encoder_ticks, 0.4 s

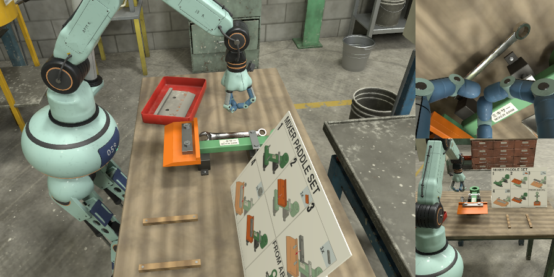R joints -10 27 94 -2 52 63, 504 92 121, 0 -1 -100, 62 -79 1, 6, tips 0 -14 131, 8 3 127, -9 5 128. Torso joints 274. Base. Camera 683 -880 783, -22 75 -62, 97 24 -4
1930,2350,3115,2023,2637,2770,6,0,-14,131,8,3,127,-9,5,128,274,0,0,2048

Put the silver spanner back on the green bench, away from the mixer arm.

1905,2368,3088,2025,2646,2667,16,0,-16,132,14,8,132,-14,8,132,274,0,0,2048
